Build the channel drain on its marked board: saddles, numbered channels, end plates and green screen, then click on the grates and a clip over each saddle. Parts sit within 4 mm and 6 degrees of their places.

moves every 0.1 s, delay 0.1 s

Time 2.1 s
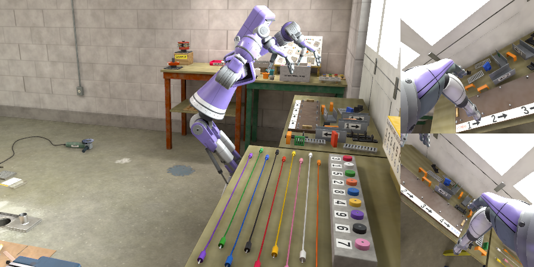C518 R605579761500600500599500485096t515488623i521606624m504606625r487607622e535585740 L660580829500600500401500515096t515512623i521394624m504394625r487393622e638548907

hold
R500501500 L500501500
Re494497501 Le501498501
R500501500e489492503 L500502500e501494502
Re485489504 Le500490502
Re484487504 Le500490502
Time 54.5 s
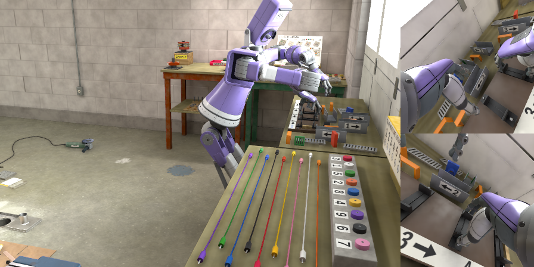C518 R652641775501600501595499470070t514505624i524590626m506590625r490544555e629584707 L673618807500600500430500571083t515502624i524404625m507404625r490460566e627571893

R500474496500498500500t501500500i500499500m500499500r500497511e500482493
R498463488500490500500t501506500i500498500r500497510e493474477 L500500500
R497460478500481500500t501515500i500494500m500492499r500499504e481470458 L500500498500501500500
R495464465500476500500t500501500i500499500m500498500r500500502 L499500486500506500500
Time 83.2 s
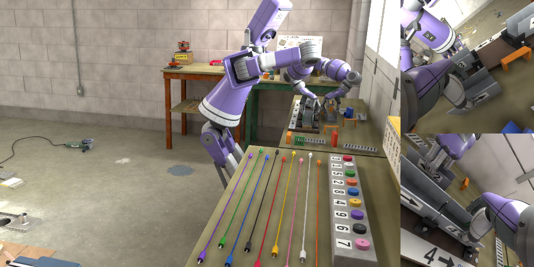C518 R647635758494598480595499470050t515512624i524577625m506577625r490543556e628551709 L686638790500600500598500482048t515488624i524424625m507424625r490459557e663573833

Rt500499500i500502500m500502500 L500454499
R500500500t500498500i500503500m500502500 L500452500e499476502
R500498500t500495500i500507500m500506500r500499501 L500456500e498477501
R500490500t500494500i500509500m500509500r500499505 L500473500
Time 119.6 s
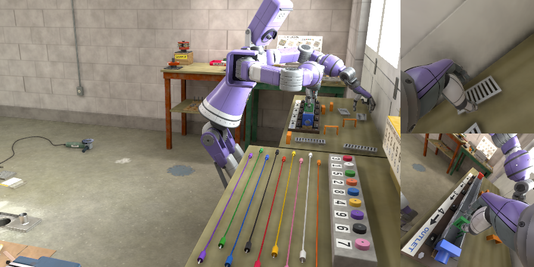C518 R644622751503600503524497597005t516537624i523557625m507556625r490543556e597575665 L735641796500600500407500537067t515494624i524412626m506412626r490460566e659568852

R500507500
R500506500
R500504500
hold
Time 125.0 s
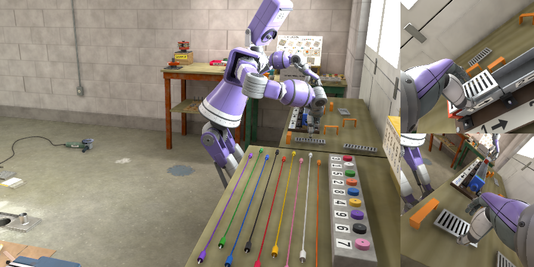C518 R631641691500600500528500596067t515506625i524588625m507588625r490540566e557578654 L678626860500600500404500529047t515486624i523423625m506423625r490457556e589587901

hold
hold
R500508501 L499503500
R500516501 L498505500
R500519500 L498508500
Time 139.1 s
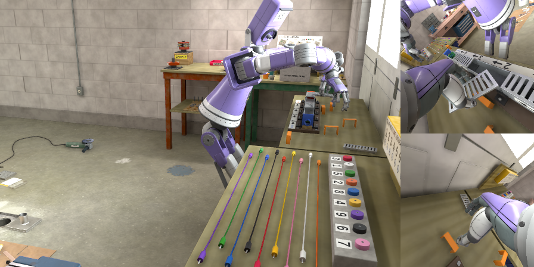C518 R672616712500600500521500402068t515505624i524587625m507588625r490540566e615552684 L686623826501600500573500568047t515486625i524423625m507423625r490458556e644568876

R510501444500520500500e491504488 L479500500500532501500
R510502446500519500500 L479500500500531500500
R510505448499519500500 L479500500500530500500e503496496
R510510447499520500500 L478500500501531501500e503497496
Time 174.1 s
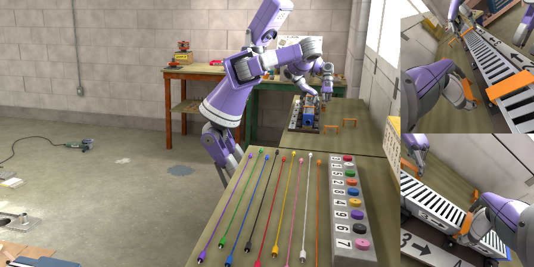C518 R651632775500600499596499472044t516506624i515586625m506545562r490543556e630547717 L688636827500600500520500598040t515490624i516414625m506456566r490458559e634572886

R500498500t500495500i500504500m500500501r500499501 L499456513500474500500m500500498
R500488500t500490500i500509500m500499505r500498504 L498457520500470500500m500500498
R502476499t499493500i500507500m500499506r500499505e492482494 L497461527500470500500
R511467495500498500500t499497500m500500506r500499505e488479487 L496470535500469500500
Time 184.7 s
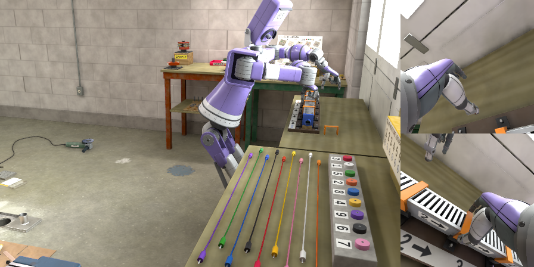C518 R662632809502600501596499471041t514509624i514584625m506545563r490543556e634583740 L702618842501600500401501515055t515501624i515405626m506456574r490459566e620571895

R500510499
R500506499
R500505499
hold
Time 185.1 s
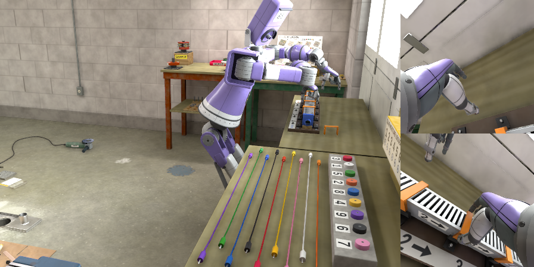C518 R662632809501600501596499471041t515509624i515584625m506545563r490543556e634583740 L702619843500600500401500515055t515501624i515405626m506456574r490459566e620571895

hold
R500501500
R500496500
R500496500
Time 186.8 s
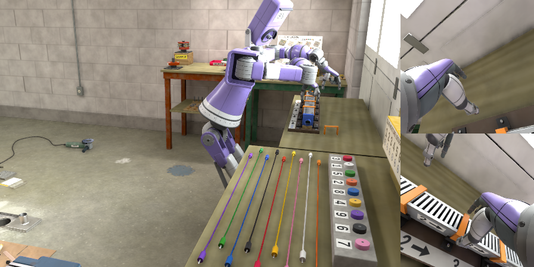C518 R662624808501600500596499471055t515499624i515594626m506544567r490542559e635574738 L702618843500600500401500515055t515501624i515405626m506456574r490459566e620570895

R492458467500494500500m500500505r500499505e496441463 L496501487
R490465457500494501500m500499504e491451453 L492499472
R488476449500494501500t500501500m500499503r500500502e488470444 L488500457
R488485447500494501500 L485501450
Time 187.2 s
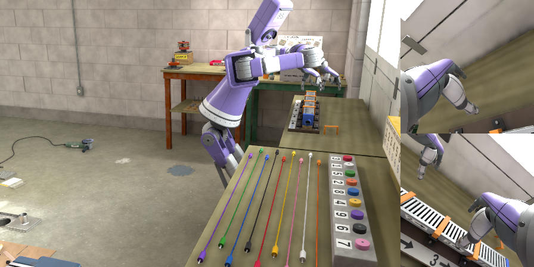C518 R658608793501600500598499479055t515499624i515595625m506544573r490540565e632554720 L700618835501600500401501515055t515501624i515405626m506456574r490459566e624569892

R488492445500494501500m500500501r500500501 L484501446
R487496444499494501500 L483500444
R487499444499494501500e472503441 L483500444
R487500445499494500500e466505441 L483501444
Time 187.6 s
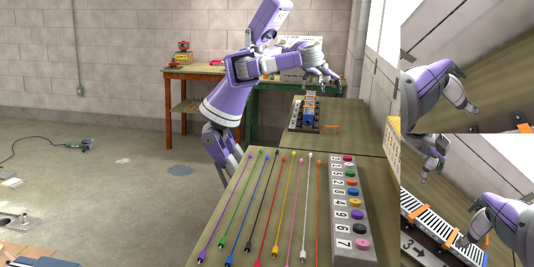C518 R653605770501600501599500488055t515499624i515595625m506543574r490540566e623555694 L693618812501600500401501515055t515501624i515405626m506456574r490459566e637566883

R487500445500494500500 L484500444
R487500445500494500500 L484500444500499500500
R487501443500494501500 L483501443
R487500444499494501500 L484500444
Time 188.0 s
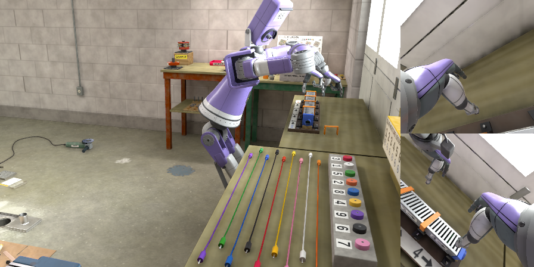C518 R647605747501600501600499497055t515499624i515595625m506543574r490540566e604560671 L687619789500600501401500514055t515501624i515405626m506456574r490459566e652563865

R487500444499494501500 L483500444e525492447
R487501444500494500500 L483500445e521493444
R487500443500495500500 L484500444e516493441
R486501443500495500500 L484501444
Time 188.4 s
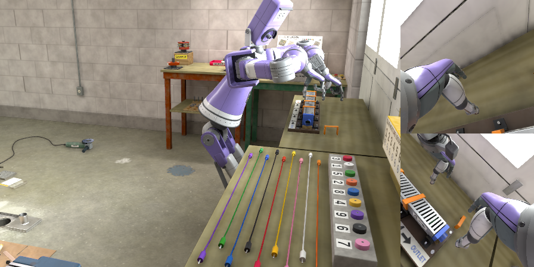C518 R642605724500600500600500505055t515499624i515595625m506543574r490540566e575566656 L680619766500600501401500514055t515501624i515405626m506456574r490459566e661560841

R488498444500494500500 L484498445
R487502445500494501500 L483504446e503501442
R487501445499494500500 L484504444
R488504449499494500500 L484510447
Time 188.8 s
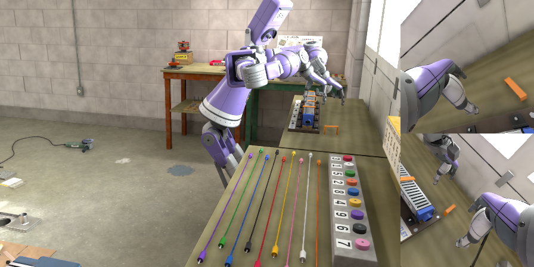C518 R636605701500600501599500514055t515499624i515595625m506543574r490540566e549570655 L673619743500600501401500514055t515501624i515405626m506456574r490459566e662560816

R491512461499495500500 L486521453499500500500
R495519476500497500500 L489531461e492519459
R498515488500498500500 L493536475e493519471
L497531488
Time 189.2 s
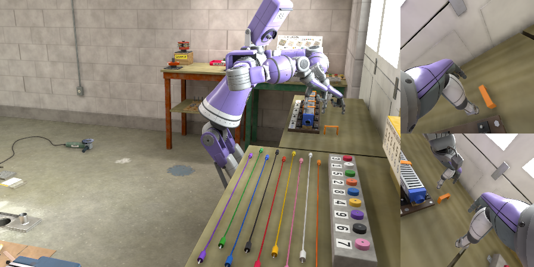C518 R633611686500600501598500520055t515499624i515595625m506543574r490540566e539572656 L667629724500600501401500514055t515501624i515405626m506456574r490459566e659567799

L499520497
L500508500
hold
hold
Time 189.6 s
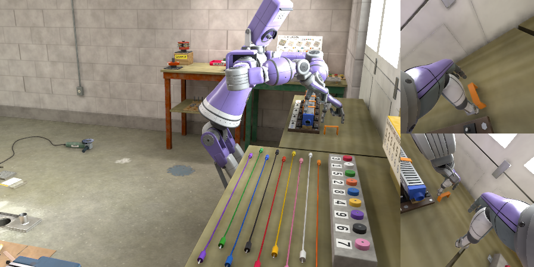C518 R633611686500600500598500520055t515499624i515595625m506543574r490540566e539571656 L667636722500600500401500514055t515501624i515405626m506456574r490459566e659570797

L500507500
L500515500
L499519500
L500516500t500497500i500502500
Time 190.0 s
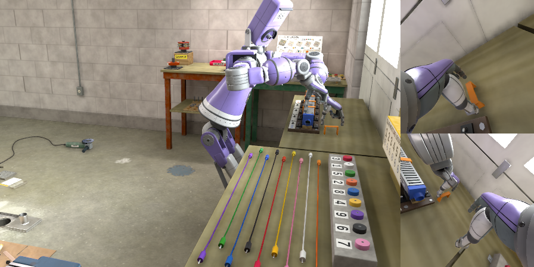C518 R633611686500600500598500520055t515499624i515595625m506543574r490540566e539571656 L667641722500600500401500514055t515501624i515405626m506456574r490459566e659573797

L500512500t500495500i500504500
L500508500t500495500
Lt500495500i500504500
Lt500495500i500504500
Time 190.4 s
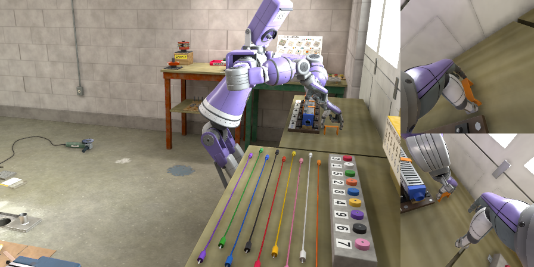C518 R633611686500600500598500520055t515499624i515595625m506543574r490540566e539571656 L667644722500600500401500514048t515496624i515409626m506456574r490459566e659576797

Lt500495500i499504500
Lt500496500i499504500
Lt500496500i500504500
L500498500t501489500i501511500m500500499r500500499
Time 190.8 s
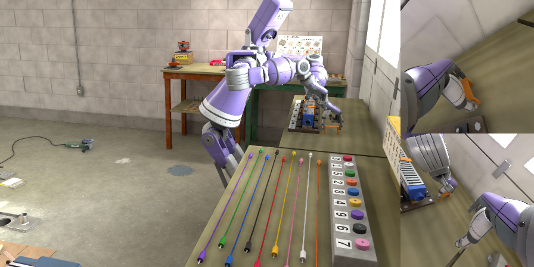C518 R633611686500600500598500520055t515499624i515595625m506543574r490540566e539571656 L667644722500600500401500514042t515492624i515413626m506456574r490459566e659576797

L500492500t501475497i502524498m500500497r500500497
L500483500t502465493i503534494e501488501
L499473501500501500500i503534494m500500497r500500497e501481502
L496465503500502500500t502465493i503536493m500500497r500500497e502478507
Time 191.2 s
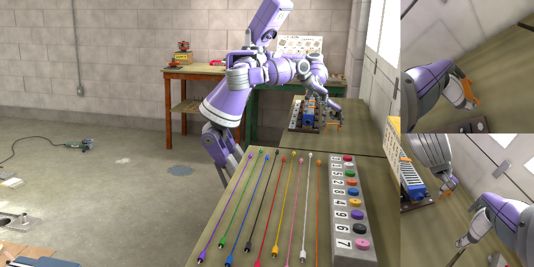C518 R633611686500600500598500520055t515499624i515595625m506543574r490540566e539572656 L667638722500600500401500515039t515489624i515414626m506456571r490459563e659572797

L491455506500504500500m500500497e502474510
L486453510500505501500m500500497r500500497e502472514
L476458518501505500500
L466471524501505500500t503465492m500500497r500499497
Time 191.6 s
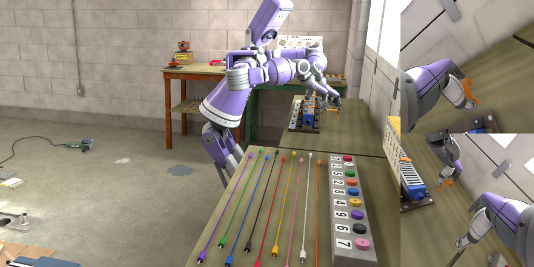C518 R633611686500600500598500520055t515499624i515595625m506543574r490540566e539572656 L661620727500600500402500521039t514490625i514414625m506456567r490459559e660560803

L459485528500505500500
L459496529500505501500m500500497r500499498e502493513
L467506524501504501500
L477511517501503501500m500499498r500499499
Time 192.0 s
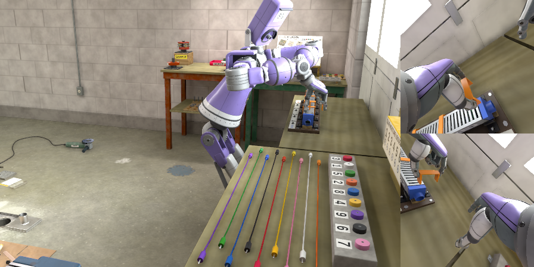C518 R633611686500600500598500520055t515499624i515595625m506543574r490540566e539571656 L645616737501600500404501528039t514489624i514414625m506456564r490458557e661557808

L488510509
hold
L499501500
hold
hold
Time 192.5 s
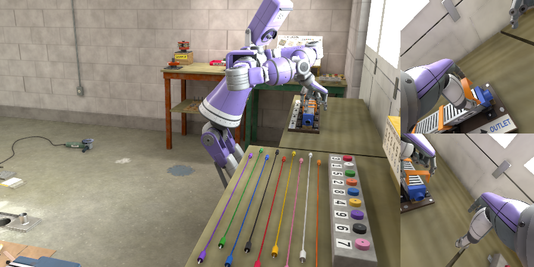C518 R633611686500600500598500520055t515499624i515595625m506543574r490540566e539571656 L642619740500600500404500529039t515489624i514414625m506455563r490457556e661559808

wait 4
L498501500501501501500
L496502500
L497504500
L499505500
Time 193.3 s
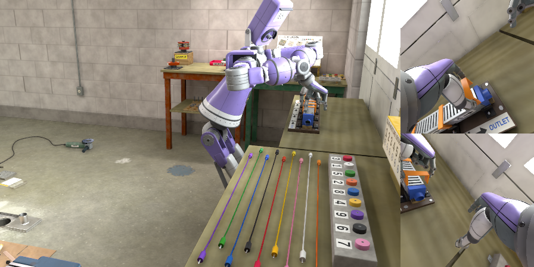C518 R633611686500600500598500520055t515499624i515595625m506543574r490540566e539571656 L641619740499600501404499530039t515489624i514414625m506455563r490457556e661559807

L500506500
L500507500
L500508500
L500508500
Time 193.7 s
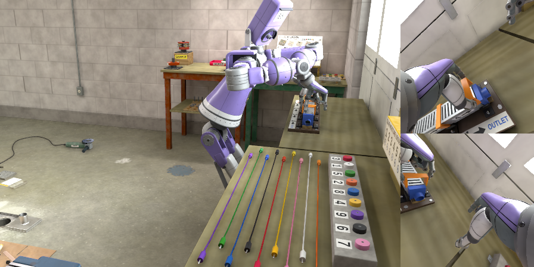C518 R633611686500600500598500520055t515499624i515595625m506543574r490540566e539571656 L641622740499600501404499529039t515489624i514414625m506455563r490457556e661561807

L500506500
hold
hold
hold
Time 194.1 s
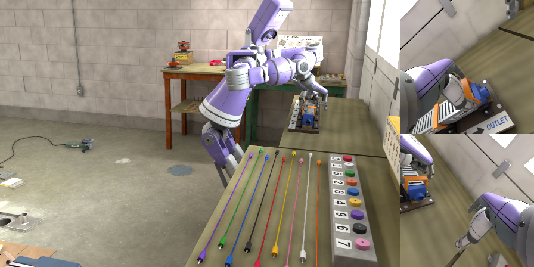C518 R633611686500600500598500520055t515499624i515595625m506543574r490540566e539571656 L641624740499600501404499529039t515489624i514414625m506455563r490457556e661562807

L500507500
L500514500
L500517500
L501515500e500506498
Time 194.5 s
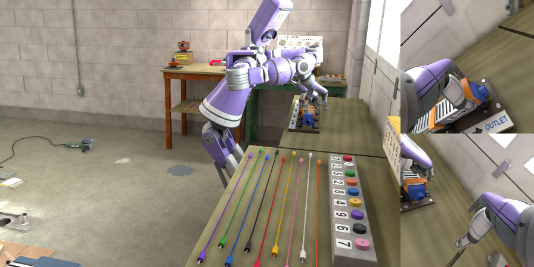C518 R633611686500600500598500520055t515499624i515595625m506543574r490540566e539571656 L641629740499600501404499530039t515489624i514414625m506455563r490457556e661565806

L500513500
L500511500t501466493
L500510500
L500512501
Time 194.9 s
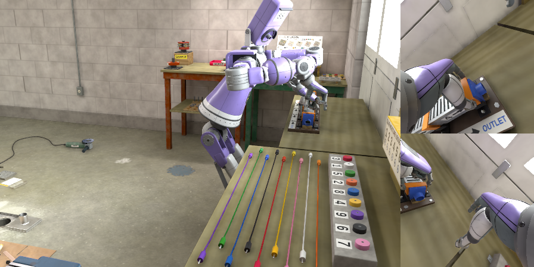C518 R633611686500600500598500520055t515499624i515595625m506543574r490540566e539571656 L641632740499600501404499530040t513490624i514414625m506455563r490457556e661566805

L501514501501500501500
L501516501t505465492
L500516501
L500514501
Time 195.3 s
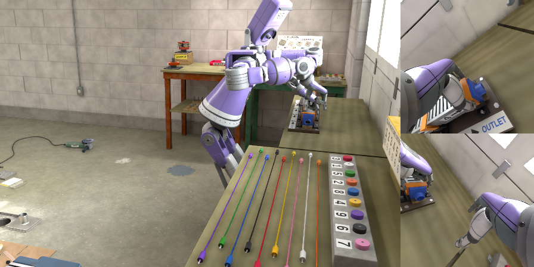C518 R633611686500600500598500520055t515499624i515595625m506543574r490540566e539571656 L641633739500600500404500529040t512491624i513415625m506455563r490457556e661567805

L500510501
L500505501
L500504501
hold
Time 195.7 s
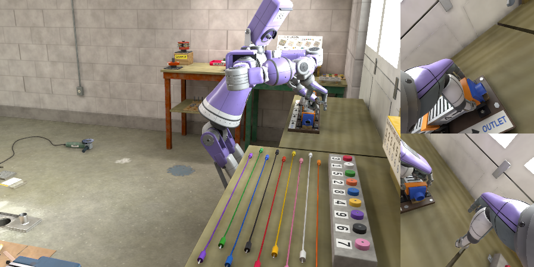C518 R633611686500600500598500520055t515499624i515595625m506543574r490540566e539571656 L641632740499600501404499530040t513491624i514416625m506455563r490457556e661567806

hold
hold
L499501501
L499497501
L500496500
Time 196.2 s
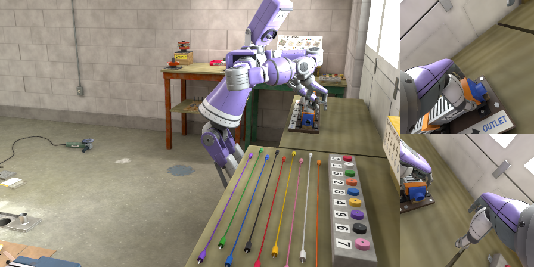C518 R633611686500600500598500520055t515499624i515595625m506543574r490540566e539571656 L641632740499600501404499530040t514491624i514416625m506455563r490457556e661567806

hold
hold
hold
L500495500
L500490500e500491502
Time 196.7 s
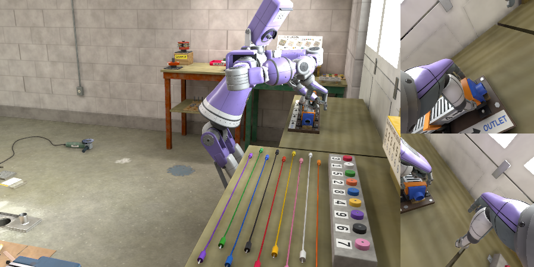C518 R633611686500600500598500520055t515499624i515595625m506543574r490540566e539571656 L641631740499600501404498530040t514491624i514416625m506455563r490457556e661566806

L499487500e500489502
L499488499
L499488499
L499488499
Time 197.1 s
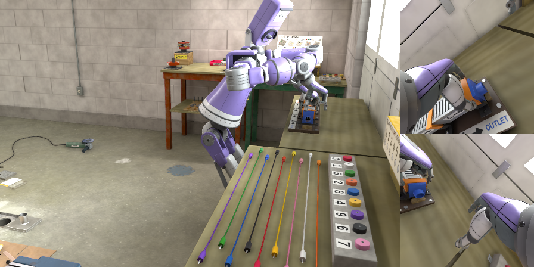C518 R633611686500600500598500520055t515499624i515595625m506543574r490540566e539572656 L641627740499600501404499530040t514491624i514415625m506455563r490457556e661563807

L500492500
L500497500
hold
hold
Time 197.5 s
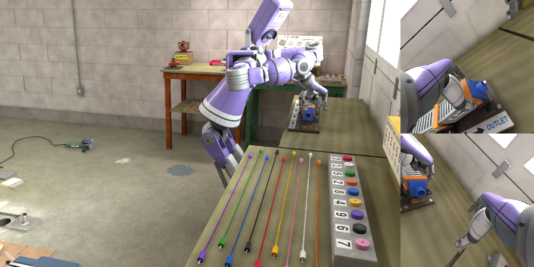C518 R633611686500600500598500520055t515499624i515595625m506543574r490540566e539572656 L641624740499600501404498530040t514491624i514415625m506455563r490457556e661562807

L501507502t502464493
L502515504
L502518503500501500500
L501517502
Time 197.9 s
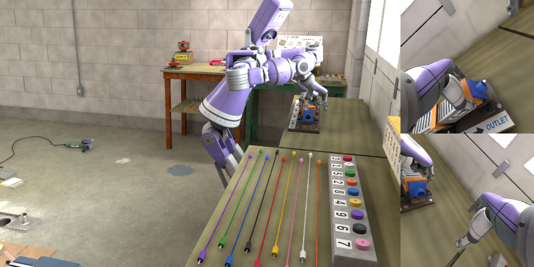C518 R633611686500600500598500520055t515499624i515595625m506543574r490540566e539572656 L641627740499600501405499530040t514491624i514415625m506455563r490457556e662564807

L501520503
L502523503
L502526503e499510495
L501529504e500512496
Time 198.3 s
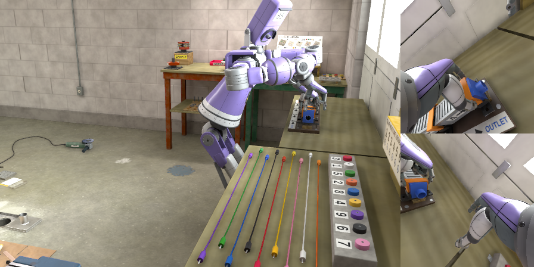C518 R632611686500600500598500520055t515499624i515595625m506543574r490540566e539571656 L641628740500600499405500531040t515491624i514416625m506455563r490457556e662565807

L501528504
R502501499 L502501499500500500500
hold
hold
